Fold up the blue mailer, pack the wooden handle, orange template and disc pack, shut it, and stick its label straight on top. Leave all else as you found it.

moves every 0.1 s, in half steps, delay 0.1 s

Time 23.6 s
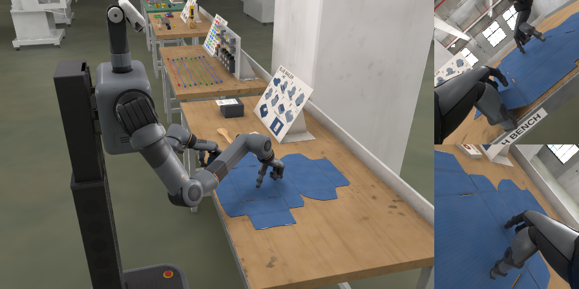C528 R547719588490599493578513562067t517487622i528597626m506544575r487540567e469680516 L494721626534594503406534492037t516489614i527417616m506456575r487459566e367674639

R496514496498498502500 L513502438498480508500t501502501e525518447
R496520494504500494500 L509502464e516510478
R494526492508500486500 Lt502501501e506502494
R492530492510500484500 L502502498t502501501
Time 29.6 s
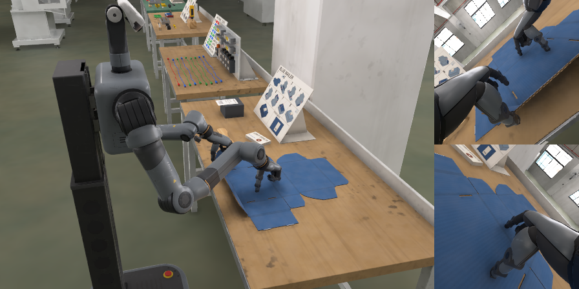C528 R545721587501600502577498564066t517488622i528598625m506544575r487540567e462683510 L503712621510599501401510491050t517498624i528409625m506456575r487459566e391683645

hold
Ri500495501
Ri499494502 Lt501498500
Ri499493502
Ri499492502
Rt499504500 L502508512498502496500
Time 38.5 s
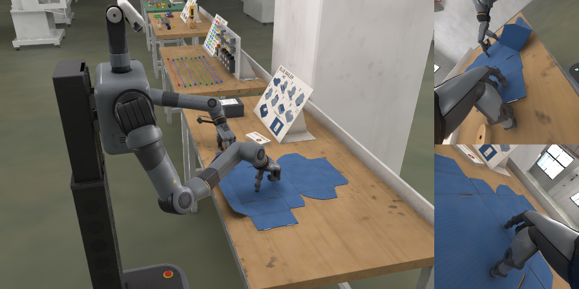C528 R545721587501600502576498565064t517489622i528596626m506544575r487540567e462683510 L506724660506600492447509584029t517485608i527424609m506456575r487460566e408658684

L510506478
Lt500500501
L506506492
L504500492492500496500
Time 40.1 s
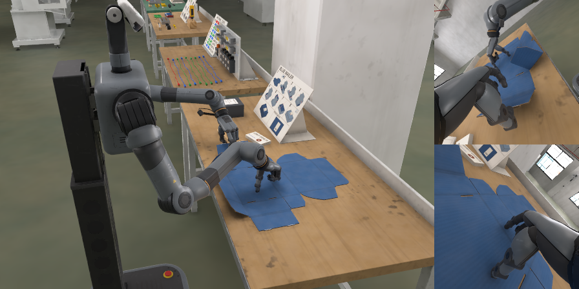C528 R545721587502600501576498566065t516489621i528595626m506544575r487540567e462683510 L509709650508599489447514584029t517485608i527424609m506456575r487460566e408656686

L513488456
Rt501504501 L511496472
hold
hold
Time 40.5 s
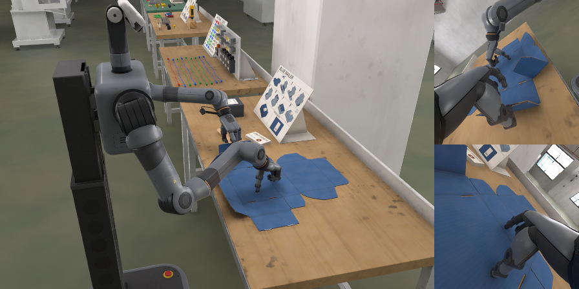C528 R545721587502600502575498566064t516489621i528595626m506544575r487540567e462683510 L511705642506599492447510584026t517482607i527424609m506456575r487460566e412656686

Lt501500500
hold
Lt500501501
Lt500501501
hold
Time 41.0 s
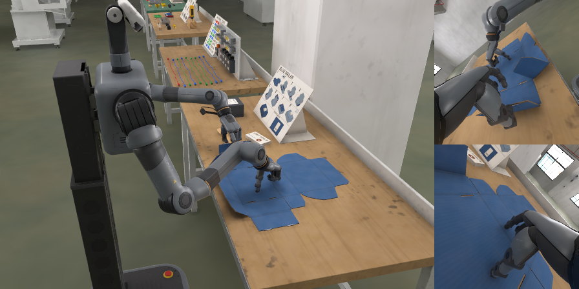C528 R545721587502600502575498566064t517489621i528596626m506544575r487540567e462683510 L511705642506599491447511584027t518483607i527424609m506456575r487460566e412656686

Rt501503500 Lt500501501
hold
Lt500501501
hold
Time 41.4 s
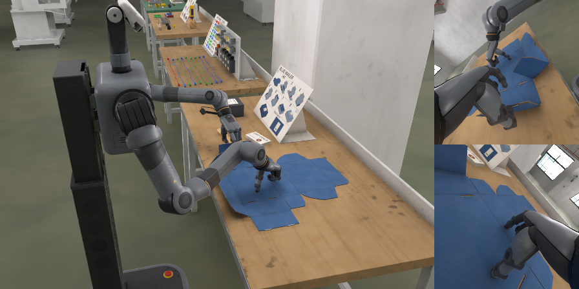C528 R545721587502600502575498566065t517488621i528596626m506544575r487540567e462683510 L511705642506599491447511584028t517484608i527424609m506456575r487460566e412656686

hold
Rt502503501
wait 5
L504502502
L517488528
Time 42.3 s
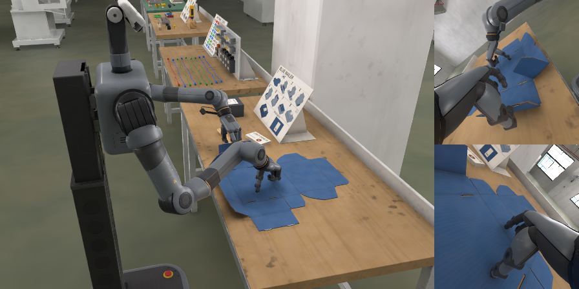C528 R545721587502600502575498566065t517488621i528595626m506544575r487540567e462683509 L511705642506599491447511584028t517484608i527424609m506456575r487460566e412656686

L539474555500498502500
L567472558500494502500
L591480546500492500500
L603490530500490500500
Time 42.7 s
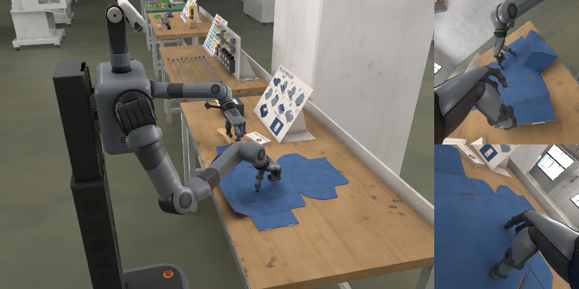C528 R545721587502600502575498566065t517488621i528595626m506544575r487540567e462683509 L519701651506599491445511583028t517484608i527424609m506456575r487460566e418654687

L606498518502488500500t500500499
L604512502502484500500
L598526490502484498500
L577548478500490498500
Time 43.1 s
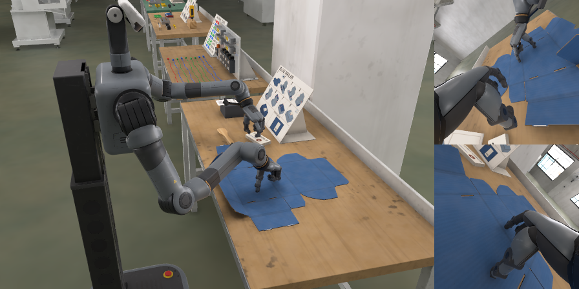C528 R545721587502600502575498566065t517488621i528595626m506544575r487540567e462683509 L541700656506599491438510578028t517484608i527424609m506456575r487460566e437655682

L553570473
L529586477502500498500
L512588482502502498500
L504574490
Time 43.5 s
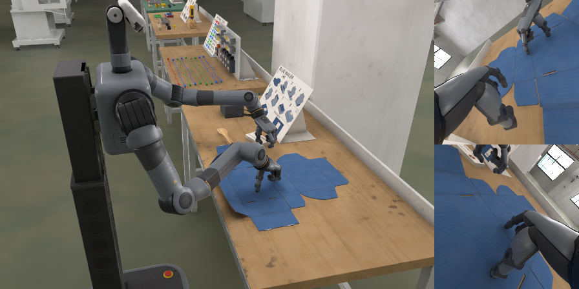C528 R545721587502600502575498566065t517488621i528595626m506544575r487540567e462683509 L552713651507599492435511576028t517484608i527424609m506456575r487460566e448658672

L502552498
L502530500
hold
hold
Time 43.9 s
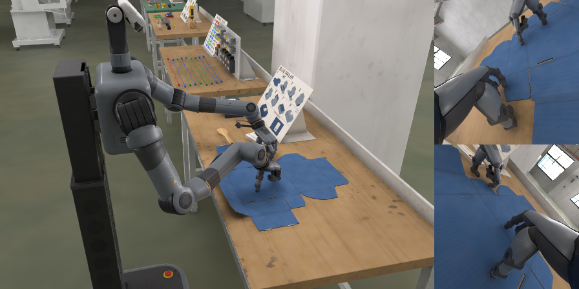C528 R545721587502600502575498566065t517489621i528595626m506544575r487540567e463683509 L552724650507599492436511576028t518484607i527424609m506456575r487460566e450660668

hold
hold
hold
hold
Rt502503501 Lt499501501
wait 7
Lt499500501
hold
hold
hold
L500510492498498500500
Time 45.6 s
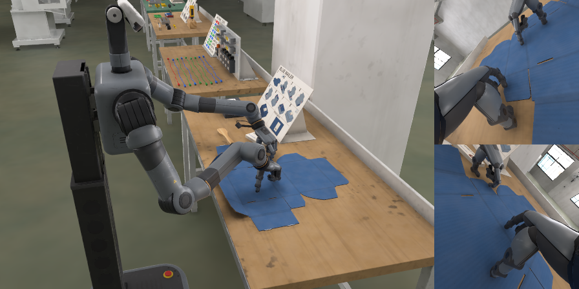C528 R545721587502600501575498566064t517489622i528596626m506544575r487540567e463683510 L552724649507599493436510576028t517484608i527424609m506456575r487460566e450660668

L500508484498496500500
L500506478498496502500
Rt502503501 L500506478498494502500
L500506484
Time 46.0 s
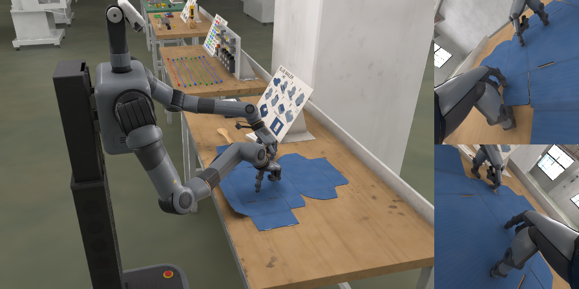C528 R545721587502600502575498566064t517489622i528595626m506544575r487540567e463683509 L552724647507599493434510574028t516484608i527424609m506456575r487460566e449661668

Lt501500500
L500500496496500496500t503500500
Rt502503500 L500492496492500492500e486500510
L500484496488500490500t503500500e484502512
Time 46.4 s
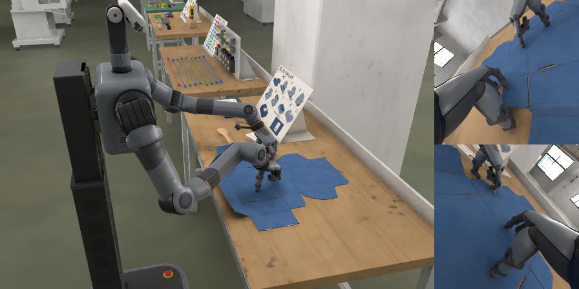C528 R546721587502600502575497566064t517489622i528595626m506544575r487540567e462683509 L552723646509599491433513573029t515485608i527424609m506456575r487460566e448662669

L502480494486500490500t503499499
Rt502504501 L502478492488500494500
L504472488494500496500t503498499
L506470482498500500500t503498499
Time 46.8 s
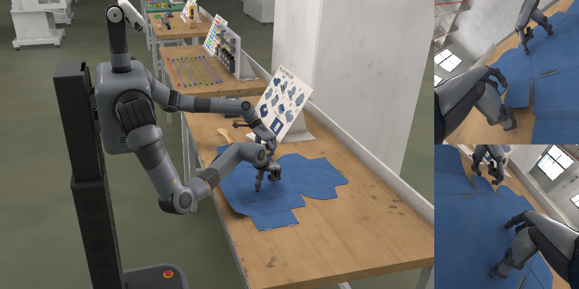C528 R546721587502600502575497566065t517488621i528595626m506544575r487540567e462683509 L552719646515597484434522572029t517486608i527424609m506456575r487460566e445662671

L507468476500500504500
L509470468506500506500
L511474462510500510500t503498499
L513476456510500510500t503498499
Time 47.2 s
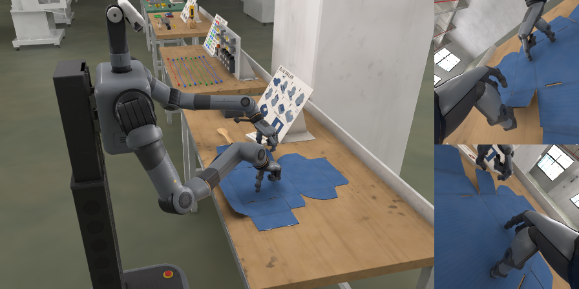C528 R545721587502600502575498566064t517489622i528595626m506544575r487540567e462683509 L553711642513598487434518573029t517485608i527424609m506456575r487460566e445661672

L513480452508498510500
L513492448506498508500
L515502446504498506500
L517518442504492506500
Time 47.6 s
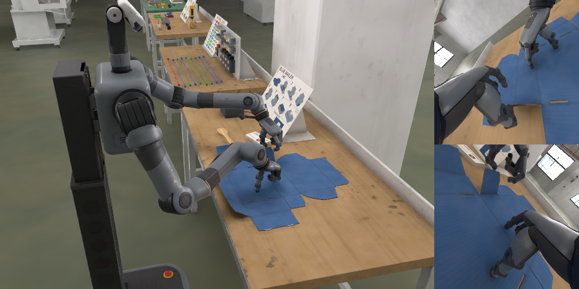C528 R545721587502600501575498566064t517489622i528595626m506544575r487540567e463683509 L556705633507600494433510573026t518482607i527424609m506456575r487460566e450658670

L519534440506486508500t501502501
L519548442508482508500
L519556448508480510500t498506502
R500524496 L519550456506480508500t498505501
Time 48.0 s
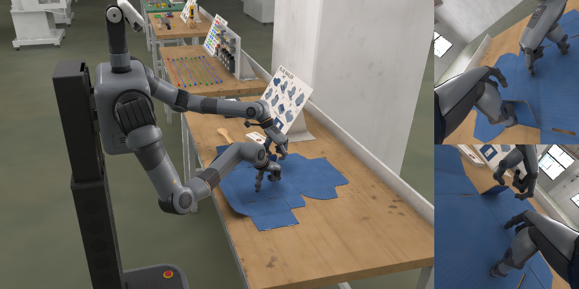C528 R545721586501600501575498566063t518489622i528595626m506544575r487540567e463683510 L559711621501600499425501566026t520483607i527424609m506456575r487460566e456659663

L515546464506482506500t498503501
Rt501503501 L513546472504484502500
L510542480500488500500
L506530490t499500500
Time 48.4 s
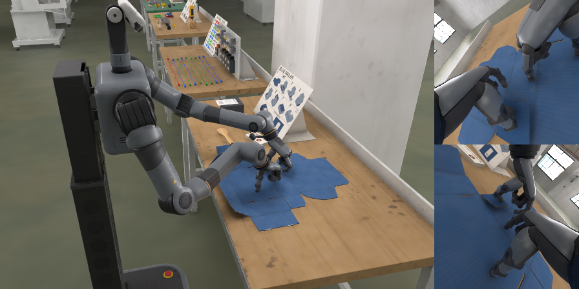C528 R545721587502600502575498566064t518489622i528594626m506544575r487540567e462683509 L562720614497600502417496556030t518486608i527424609m506456575r487460566e460662655

Rt501503500 L504518496t499499500
L502514496
Lt500498500
hold
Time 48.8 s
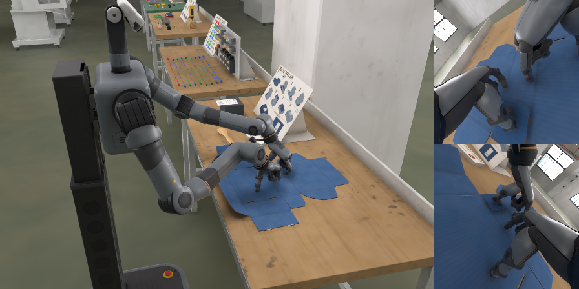C528 R545721587502600501575498566064t517489621i528595626m506544575r487540567e463683510 L562722613497600502417496555030t516486608i527424609m506456575r487460566e460663653

Lt501498500
Lt501498500
Lt501498500
L504512498t501498500
hold
R500524496
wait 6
Lt502499501
hold
hold
hold
hold
R498492492t500513504i499494501 L496472520496506496500
R496458486t500512503i500497500 L487436544492514490500
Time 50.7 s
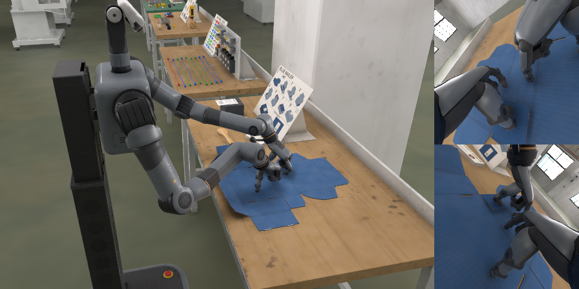C528 R545721587502600502575498566064t517489621i528595626m506544575r487540567e462683509 L562722613497600502417496555028t517484607i527424609m506456575r487460566e460663653

R494430482i500500499 L475422565490520488500
R484422478 L460428569490522490500t499503501i500498502
R483424474500498500500t499499499i500503499 L449434553494520494500t498509508i500492509
R483430472500498500500t500509500i500491500m500500498r500501498 L441440523500520498500t499512513i501487516
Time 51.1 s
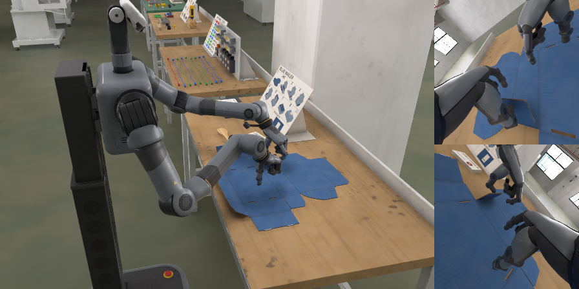C528 R544709583502600501575498566050t517501624i528592626m506544575r487540567e462682506 L557708624505600496425506565028t519484609i527423609m506456575r487460566e452661666

R477444467502502498500t500499500i500499500m500501500r500501500 L434440487504520504500t499513513i501489513
R465458465502508498500t500502498i500497498m500500501 L429434462504518506500e477480533
R449474463504514494500t500509500i499491500m500500499r500500499 L425434450504518506500i500499501
R437490463506518488500t500499500i500499498m500499500r500499500 L425436450506518506500
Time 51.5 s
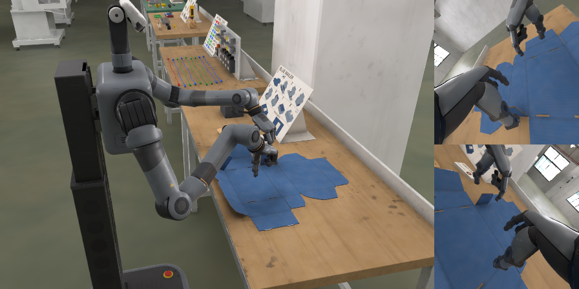C528 R538696576503600503576496564047t517503624i527589625m506544575r487541567e459682501 L544695624504600497434505575049t517499623i528409625m506456575r487460566e445657675

R431502464506520486500t500502500i500499500 L439448453506508506500
R429506464506522488500t500509499i499493499m500500499r500500499 L455464455502494504500
R427508462506522488500t500498498i500503499m500500501r500500501 L473490457500480502500
R427510464506522488500t500501500i500499500m500501500r500501500 L489518464500468502500
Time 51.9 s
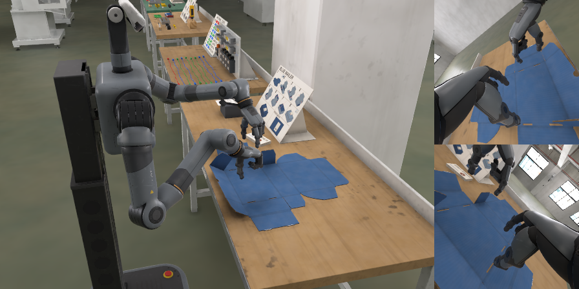C528 R524695568513599507584485552039t517508624i527584624m506543574r487540566e438684495 L531683613501600500437501578050t517499624i528409625m506456575r487460566e443656678

R429510466508522488500t500493498i501507499m500500501r500500501 L501550474500462500500
R433514466508522488500 L508574484498464498500
R445526473504518490500 L510594494498470498500
R460542483502512492500 L508602498498478498500
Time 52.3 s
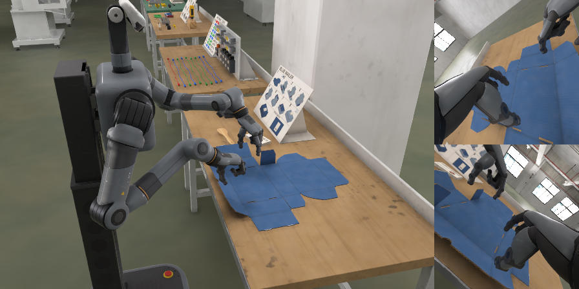C528 R509697560524597509590474536043t517506622i527587623m506544575r487540567e410678491 L530693607501600499420501559050t517499624i528409625m506456575r487460566e440663673

R478560492502506496500t500499500 L506606500500488498500
R496572496 L502600500500496498500
R510576500 L500584500
R516570502e512510510 L500562500
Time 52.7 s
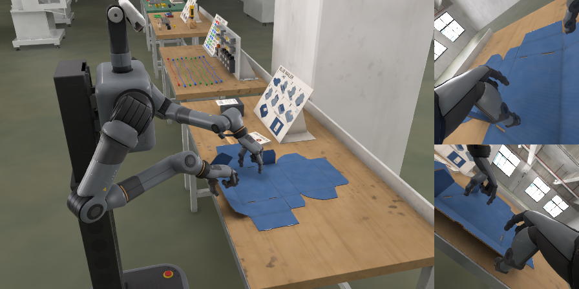C528 R504708558528596509591471530045t517505621i527588623m506544575r487540567e398673492 L531715607501600499414502551050t517499624i528409625m506456575r487460566e434670668

R512544502e512508504 L500536500
R504518502 Lt500497500
hold
Lt502496501
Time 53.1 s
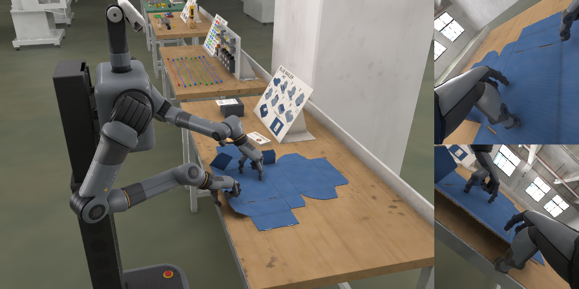C528 R505718558528596510591471530045t517504621i527588623m506544575r487540567e400674493 L532720606501600500414501551053t515502623i528409625m506456575r487460566e435671666

Lt502495501
R504500500 Lt502495501
R514492502502498502500t500499501i500501501 Lt502494501
R532476509508496504500 L498522502
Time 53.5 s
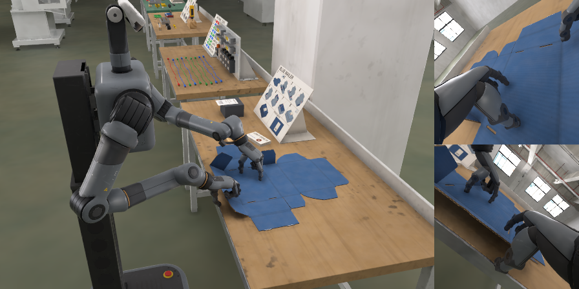C528 R505718558528596509591471530045t517504621i527588623m506544575r487540567e399674493 L532720606501600500414501551053t516502623i528409625m506456575r487460566e435671666

R540468513508496508500t500499501i500501501 L500522502t503493501
R534472511502498510500
R530478509498500510500 Lt503492501
R530484507496500512500 Lt503491501
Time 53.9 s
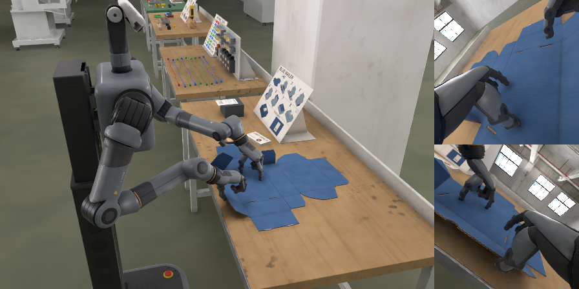C528 R512712560523596514591474531047t517503622i527589624m506544575r487540567e410678490 L532720606501600500414501551053t516502623i528409625m506456575r487460566e435671666

R536484509496500514500t500501501 Lt503490501i500499500
R544484511494498516500
R536494501492496512500t500499502i500502501 Lt504489502
R517512476488492504500
